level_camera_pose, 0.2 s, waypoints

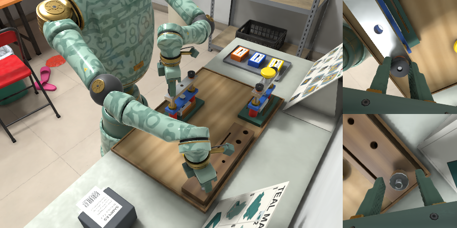R 70 738 448, 16 98 6, 38 0 -92, 50. L -21 650 768, -1 100 0, 16 0 -99, 28. Base. Camera 822, -3 71 70, 100 4 0
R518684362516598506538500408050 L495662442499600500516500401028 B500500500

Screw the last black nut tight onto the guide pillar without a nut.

R518684362516598506538499408050 L495663442500600499517499401044
